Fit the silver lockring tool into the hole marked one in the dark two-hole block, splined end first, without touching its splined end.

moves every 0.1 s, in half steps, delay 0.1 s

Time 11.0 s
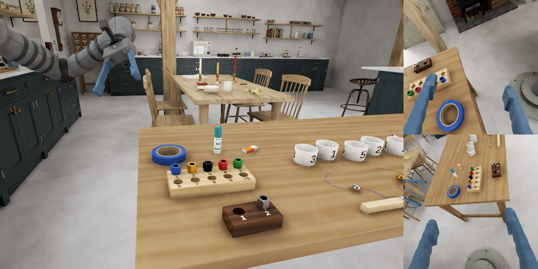C522 R413494320555566551544528415124e355502225 L436531424512561422410539517124e358528499

hold
L512500492501496502500
L531500478499492504500
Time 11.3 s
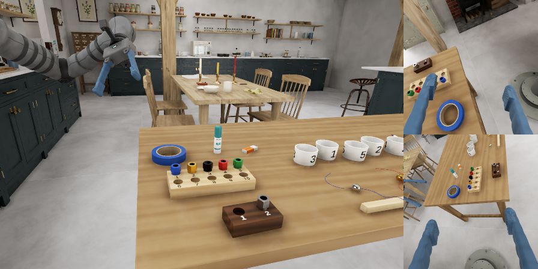C522 R413494320555566551544528415124e355502225 L436531424512561422410539517124e358528499

L559502459498484507500
L585504443498478509500e569506473
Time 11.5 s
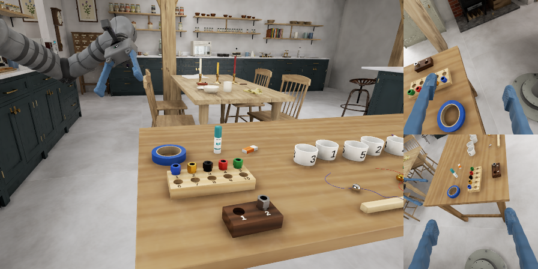C522 R413494320555566551544528415124e355502225 L439531422513561422408538514124e359528499

L601506432497472511500e584512460
L609506424497468511500e591518448
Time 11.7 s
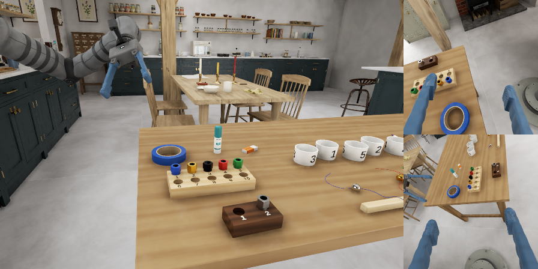C522 R413494320555566551544528415124e355502225 L447531416517561423407535508124e365528497

L611508423497468511500e590522438
L611510423497468511500e590524429
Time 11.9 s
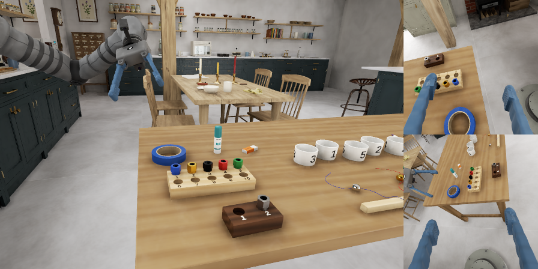C522 R413494320555566551544528415124e355502225 L457532410521561424405531498124e373529493

L611512423497468511500e585524422
L611516423497468511484
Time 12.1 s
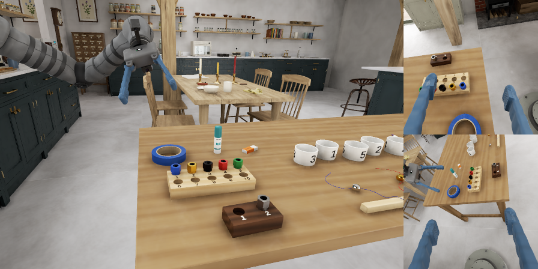C522 R413494320555566551544528415124e355502225 L466533403525562426404527490124e382531487

L610520421497466511500
L608524422497466511468
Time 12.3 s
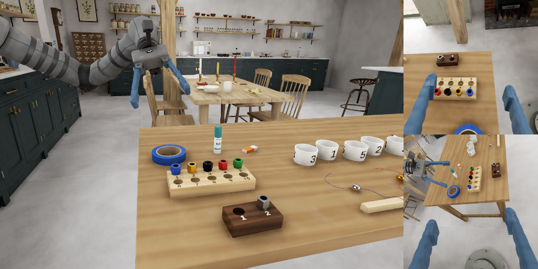C522 R413494320555566551544528415124e355502225 L476534396530562428405523480124e389532480

L606526422497468511500e568514405
L607530424497468511460e564512400
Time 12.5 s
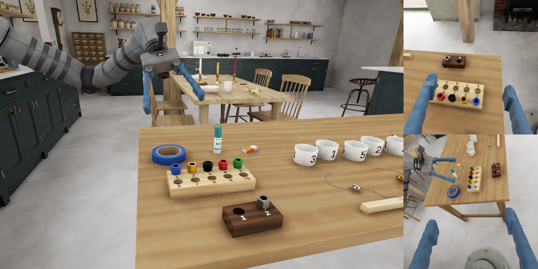C522 R413494320555566551544528415124e355502225 L486537389534563430406519471117e396533472

L605536425497468511470e559508397
L602540424499466511477e553504397
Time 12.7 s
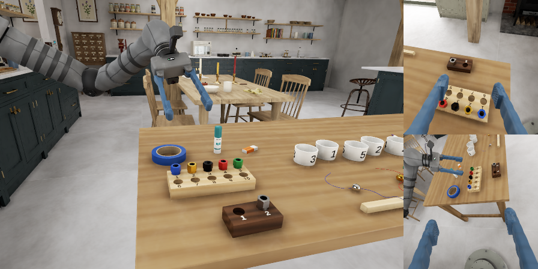C522 R413494320555566551544528415124e355502225 L495539383538564433409515462078e402534463

L601548424499466511500e548500394
L599554425499468511500e546490401
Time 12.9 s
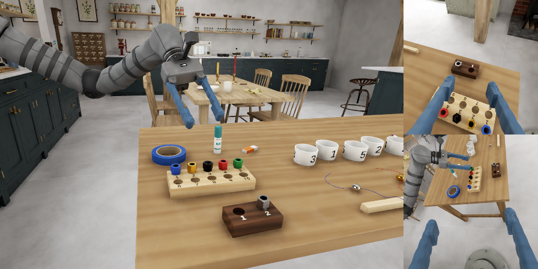C522 R413494320555566551544528415124e355502225 L504543376542565437412511454061e407534454

L593564426497468511500e541480406
L588570430497468511500e538472411
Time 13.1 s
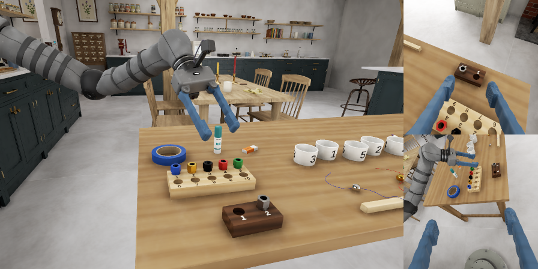C522 R413494320555566551544528415124e355502225 L513548370545566440416508446061e412533445

L577574437497470511500e532472417
L564570448498472509500e526474426
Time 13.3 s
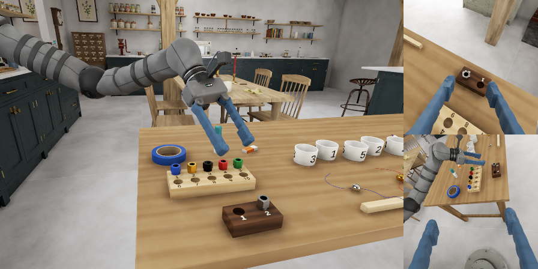C522 R413494320555566551544528415124e355502225 L521554364548568444422504438061e416531437

L545560462500478506500e517482439
L529546472499484504500
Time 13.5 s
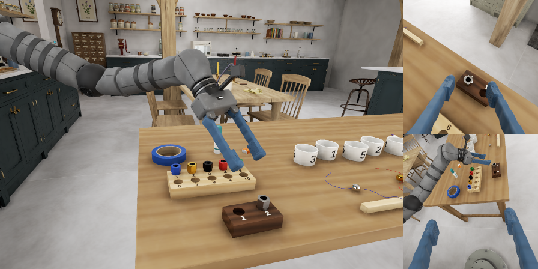C522 R413494320555566551544528415124e355502225 L526560359550569447427501432061e418528430

L516530485499490502500
hold
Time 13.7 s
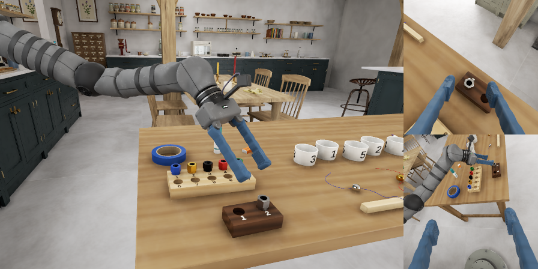C522 R413494320555566551544528415124e355502225 L529564357551569449429500429061e419526425

hold
hold
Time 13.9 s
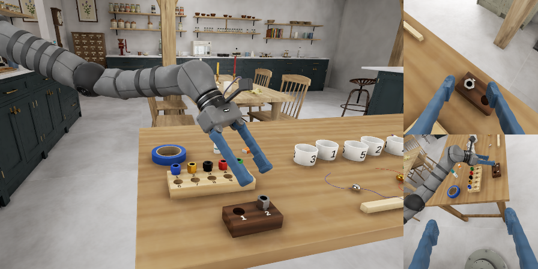C522 R413494320555566551544528415124e355502225 L529565357552569450430500428061e420526423

L501502498502500499484
L505510496
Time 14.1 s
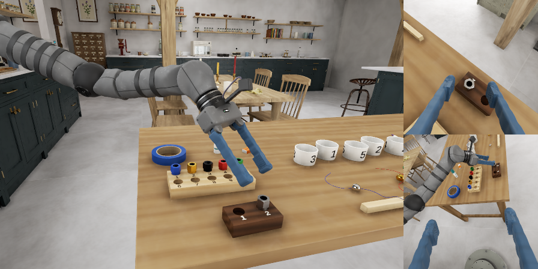C522 R413494320555566551544528415124e355502225 L529565357552569450431500428061e419526424

L510522491
L515536487
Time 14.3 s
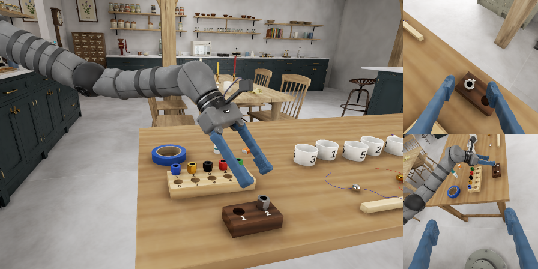C522 R413494320555566551544528415124e355502225 L530566356552570450430500428061e420526423

L517544487
L515548487
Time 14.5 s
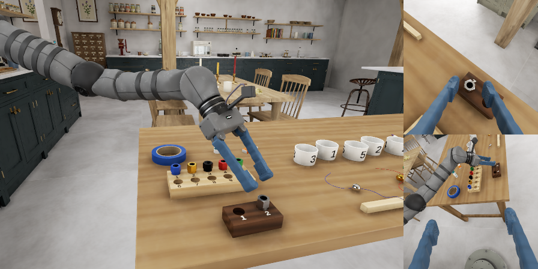C522 R413494320555566551544528415124e355502225 L531569355552570450430500428045e420525420

L512546490
L510536491
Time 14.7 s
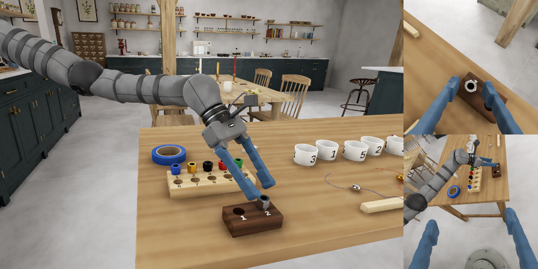C522 R413494320555566551544528415124e355502225 L532573354551570450430500428045e420524416

L507524494
L503512495
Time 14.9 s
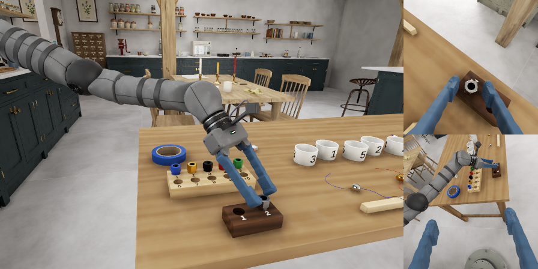C522 R413494320555566551544528415124e355502225 L533576353552570450430500428045e421523413

hold
hold
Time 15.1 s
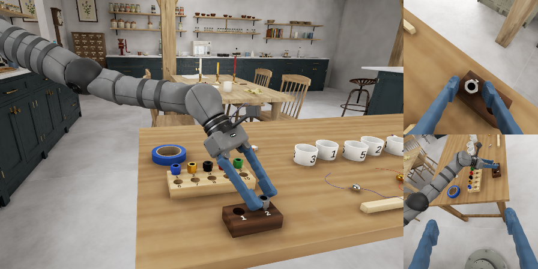C522 R413494320555566551544528415124e355502225 L533577353552570450430500428045e421522412

L500500500500500500460
L500500500500500500460
L500500500500500500460
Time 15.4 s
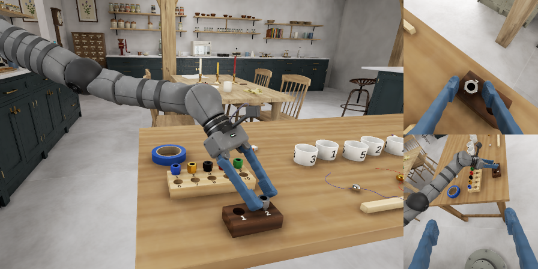C522 R413494320555566551544528415124e355502225 L533577353552570450430500428045e421523411

hold
L500500500500500500467
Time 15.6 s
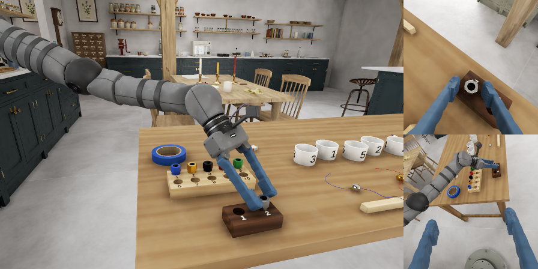C522 R413494320555566551544528415124e355502225 L533577353552570450431500428033e421523411

hold
hold
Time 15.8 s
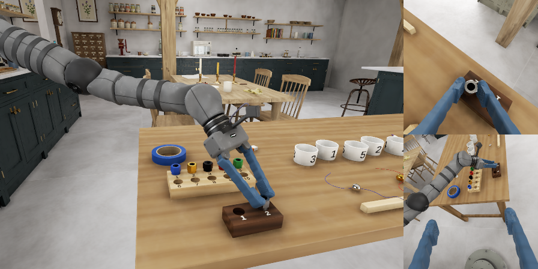C522 R413494320555566551544528415124e355502225 L533577353552570450430500428023e421523411

hold
L500494500
L500488500
L500478500
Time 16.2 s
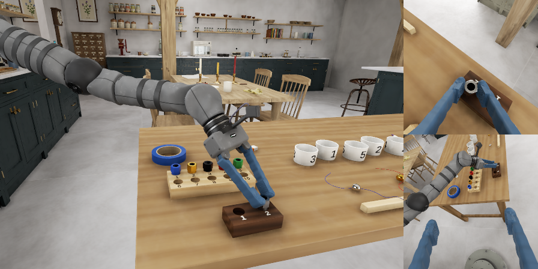C522 R413494320555566551544528415124e355502225 L533577353552570450431500428023e421523412

L500472500
L498468499
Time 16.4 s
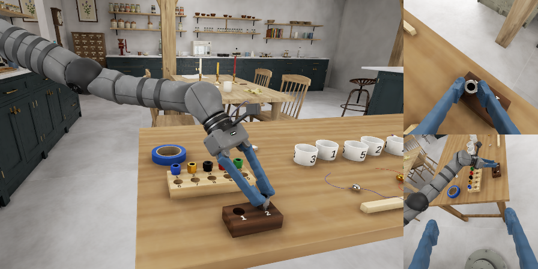C522 R413494320555566551544528415124e355502225 L533576353552570450431500428023e421523412

L491468498501500498500
L475474495502500493500
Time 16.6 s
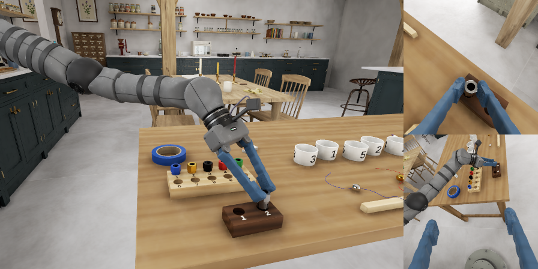C522 R413494320555566551544528415124e355502225 L533573353552570450431500428023e421522414

L459484489503500489500e478548559
L448496486502500487500e473552562
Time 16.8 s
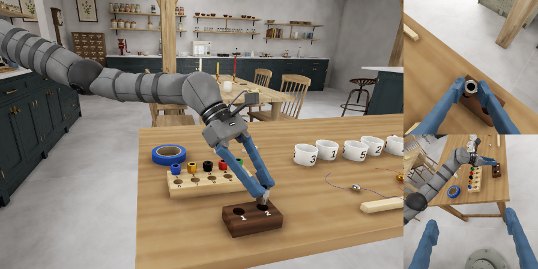C522 R413494320555566551544528415124e355502225 L532570352553569451431502428023e420525417

L445506483502502487500e473544558
L454514487502502491500e478532544
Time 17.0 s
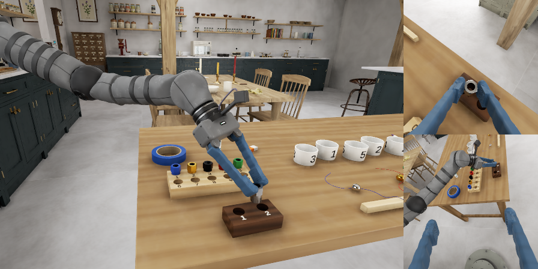C522 R413494320555566551544528415124e355502225 L527570351556568452431506428023e418530423

L466518489e486520529
L481514493e492510515
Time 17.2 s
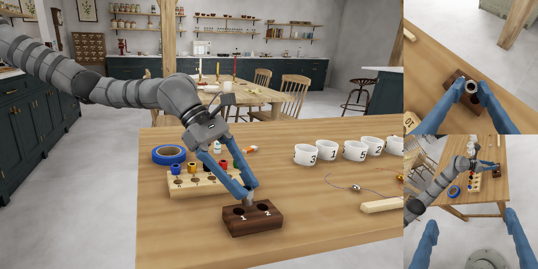C522 R413494320555566551544528415124e355502225 L523571350558566452431509428023e416533427

hold
hold
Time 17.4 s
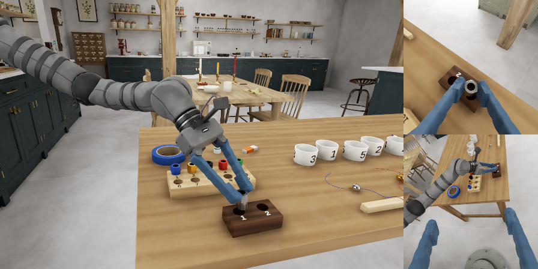C522 R413494320555566551544528415124e355502225 L521572349558566452431509428023e415534429

hold
hold
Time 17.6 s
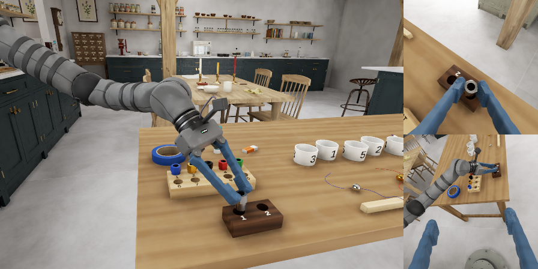C522 R413494320555566551544528415124e355502225 L520572349558566452431509428023e415534429

L498504501
L498508499501500498500
L496512499
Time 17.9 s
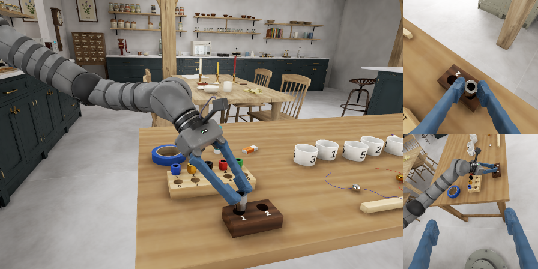C522 R413494320555566551544528415124e355502225 L520573349558566452431509428023e415534429

L496512499
L496508499
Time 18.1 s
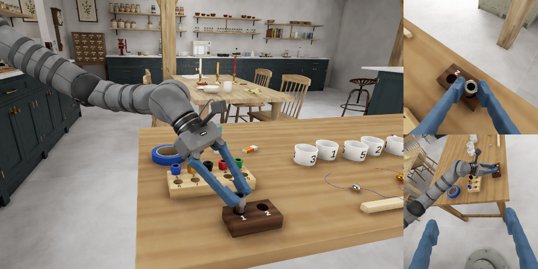C522 R413494320555566551544528415124e355502225 L520574349559565452431510428023e414535429

L496506499498500501500
L500504500498500507500
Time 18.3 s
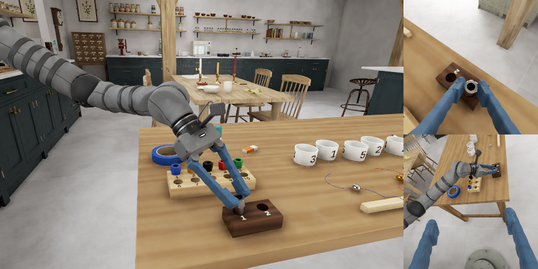C522 R413494320555566551544528415124e355502225 L519575349559565452431510428023e414536429

L502506501497500511500
L504508501496500516500
